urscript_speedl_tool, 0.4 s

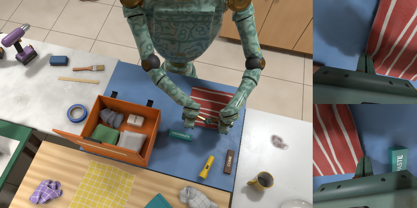R 157 1353 609, 7 100 6, -25 8 -97, 2. L 308 1354 580, -4 100 8, 16 -7 98, 2. Base. Camera 1368, -2 88 48, 100 2 0

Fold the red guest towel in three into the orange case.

speedl(in_tool([0.002, -0.009, -0.037, 0.00, 0.00, 0.00]), a=5) # right
rq_move(249) # right
speedl(in_tool([0.001, 0.010, -0.040, -0.01, 0.02, 0.11]), a=5) # left
rq_move(251) # left
set_base([0.000, 0.000, 0.000])
